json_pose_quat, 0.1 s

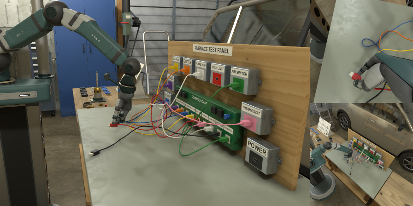R 318 455 49, 41 -49 -77, -67 41 -62, 8, tips 15 28 124, 17 56 125, 7 45 63. Base. Camera 1359 280 395, -92 30 -24, 31 95 0
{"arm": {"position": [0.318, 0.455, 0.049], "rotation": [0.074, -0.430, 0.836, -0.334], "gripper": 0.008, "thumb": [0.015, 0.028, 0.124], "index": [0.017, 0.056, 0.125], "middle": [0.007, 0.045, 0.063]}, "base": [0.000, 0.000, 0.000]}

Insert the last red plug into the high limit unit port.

{"arm": {"position": [0.310, 0.454, 0.049], "rotation": [0.083, -0.220, 0.924, -0.301], "gripper": 0.000, "thumb": [0.017, 0.040, 0.120], "index": [0.019, 0.043, 0.120], "middle": [0.006, 0.045, 0.064]}}
